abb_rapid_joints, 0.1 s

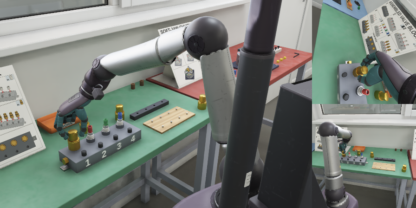R joints -32 21 -8 93 40 46 -68, 487 304 97, 0 -2 -100, 34 94 -2, 33, tips 15 23 125, 24 70 125, 7 71 125, -10 40 66, -21 39 60. Torso joints 469. Base. Camera -397 541 644, 77 -47 -44, -51 -86 2
MoveAbsJ [-31.7,21.4,-7.6,92.8,39.7,45.6,-68.3], vmax, fine, tool0;
g_MoveTo 32.6;
Set_thumb [15.1,22.9,124.9];
Set_index [23.6,70.3,125.2];
Set_middle [6.7,70.6,125.4];
Set_ring [-10.2,40.0,66.0];
Set_little [-21.4,38.7,59.6];
Set_torso [468.9];
Set_base [0.0,0.0,0.0];

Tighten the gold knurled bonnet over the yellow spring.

MoveAbsJ [-23.2,30.5,-0.5,79.2,39.9,68.9,-95.5], vmax, fine, tool0;
g_MoveTo 32.4;
Set_thumb [15.0,23.0,124.9];
Set_index [23.5,69.8,125.9];
Set_middle [6.7,70.7,125.4];
Set_ring [-10.3,40.0,65.4];
Set_little [-21.0,38.8,59.7];
Set_base [0.0,-0.1,0.0];
